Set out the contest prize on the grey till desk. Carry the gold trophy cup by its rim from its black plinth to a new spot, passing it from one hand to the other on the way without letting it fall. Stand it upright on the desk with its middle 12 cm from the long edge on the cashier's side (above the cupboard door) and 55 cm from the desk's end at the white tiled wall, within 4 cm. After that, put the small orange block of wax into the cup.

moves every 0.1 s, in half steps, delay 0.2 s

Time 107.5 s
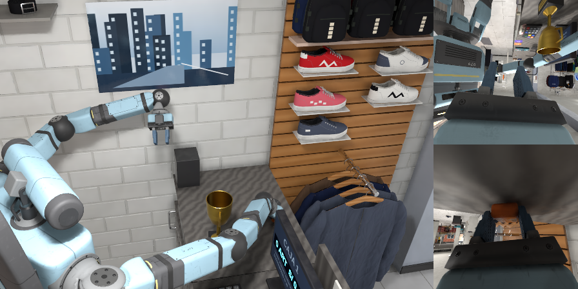C533 R573808575544583535426512567046e516739471 L451715577506570429600494503034e353704586

R488458492
R493466493
hold
R500498500
hold
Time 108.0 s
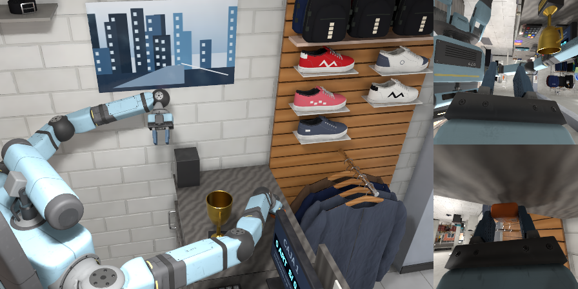C533 R571799574545582535426512567046e521733466 L450714577506570429600493503034e353704586

hold
hold
hold
R501502501
R501504501
hold
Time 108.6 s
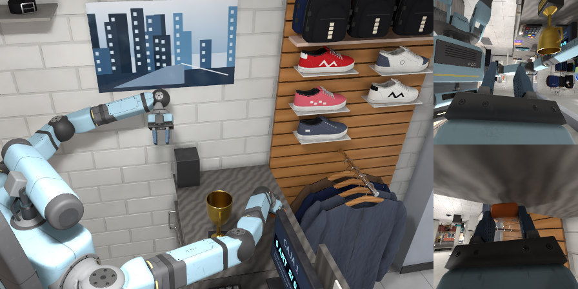C533 R571799574545582535426512567046e521734466 L450715577506570429600494503034e353704586

hold
R496482496497500503500
R491460492496500504500
R484432488495500509500
R478412486492502512500
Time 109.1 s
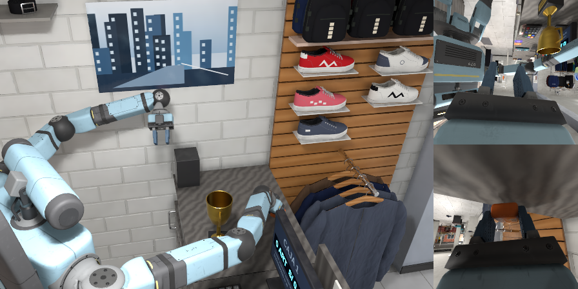C533 R570794573543584533426511566046e522731465 L451715577506570429600494503034e353704586

R475394483489502512500
R468386479488502513500
R463386473488502516500e513436479
R456388469487500518500e510438477
R447394464487500518500e510444474
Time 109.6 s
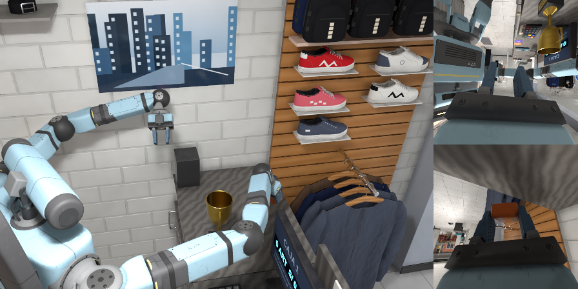C533 R562767568533591526426508567046e526716458 L451715577506570429600494503034e353704586

R438404459485502516500e508450473
R429414451485502516500e509454468
R419422444487502518500e511460464
R413436439487502518500e512470460
R405448435487500518500e510472461
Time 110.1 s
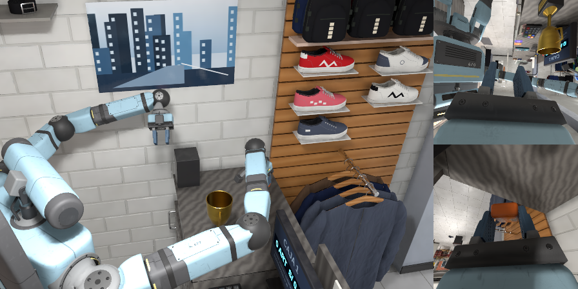C533 R544741555519597514426504567046e529702449 L450715577506570429600494503034e353704586

R401462434487500518500
R399474433487500515500
R405484435488500513500
R417492443489500512500
R436498457492500509500
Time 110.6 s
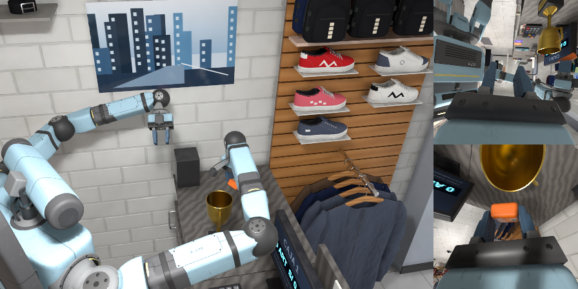C533 R515731536504600503426501567046e532698438 L450714577506570429600493503034e353704586

R459500471496500507500
R479500487
R493500496499500501500
hold
hold
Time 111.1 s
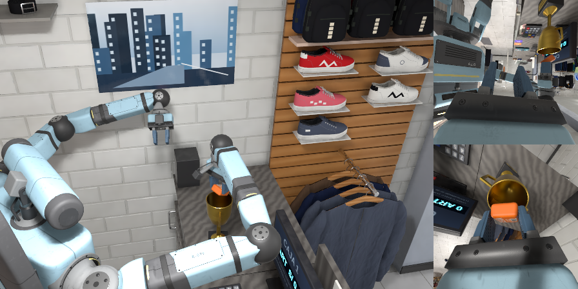C533 R507731531500600500426500567046e533698435 L450714577506570429600494503034e353704586

R497518503
R493538505
R495550503e503514500
R499554501
R500554500
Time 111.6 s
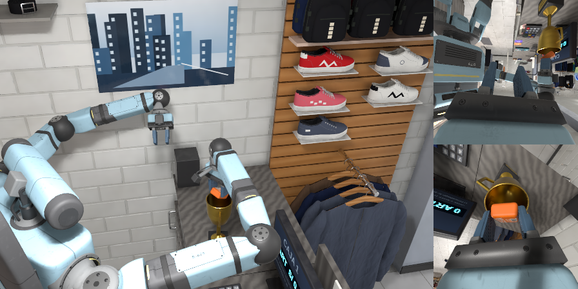C533 R506738532500600500426500567046e533700436 L450715577506570429600494503034e353704586

R500554500
R500554500
R500554500
R500548500
R500538500
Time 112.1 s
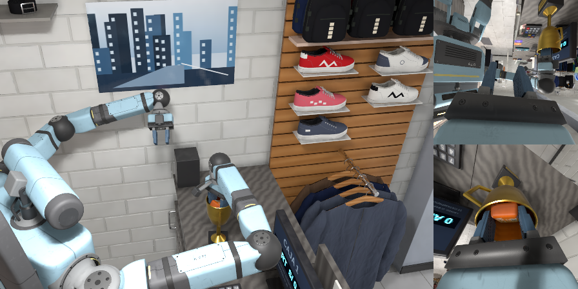C533 R506755532500600500426500567046e534707436 L450715577506570429600494503034e353704586

R500520500
R499506499500500500510
R499500499500500500505
hold
hold
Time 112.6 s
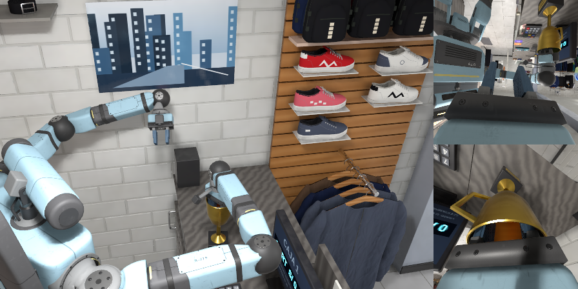C533 R506759532500600500426500567049e534709436 L450715577506570429600494503034e353704586

R499496501
R500482500
R500462500e499480499
R499444499e496468502
R499436499
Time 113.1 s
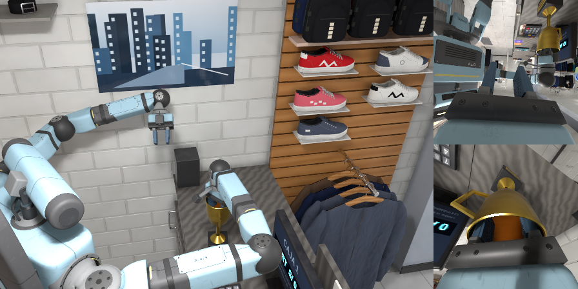C533 R506755532500600500426500567050e534707435 L451715577506570429600494503034e353704586

R500434500
R501430501
R501422501
R500420500
R499434499
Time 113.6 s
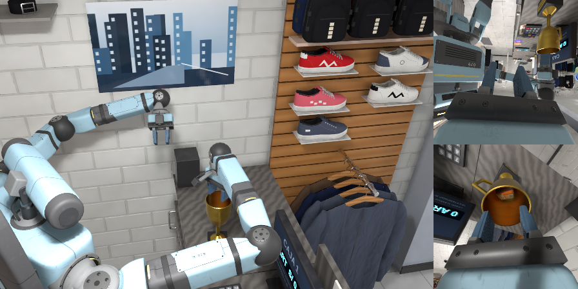C533 R507736532500600500426500567051e533699436 L451715577506570429600494503034e353704586

R500456500
R501480501
hold
R500500500
hold
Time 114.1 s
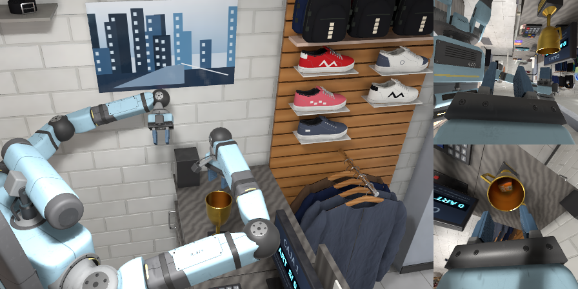C533 R506725532500600500426500567051e532696436 L450715577506570429600494503034e353704586

hold
hold
hold
hold
hold
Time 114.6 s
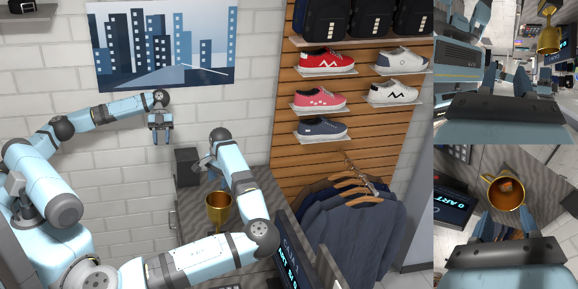C533 R506725532500600500426500567051e532696436 L450715577506570429600494503034e353704586

hold
hold
hold
hold
hold
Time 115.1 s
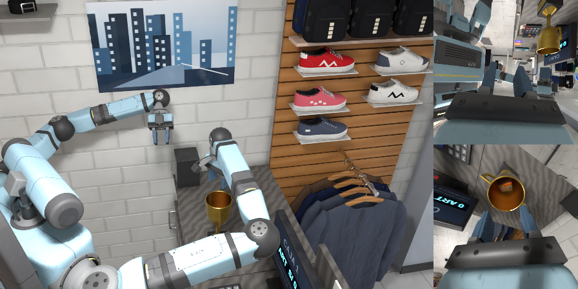C533 R506725532500600500426500567051e532696436 L450715577506570429600493503034e353704586

done
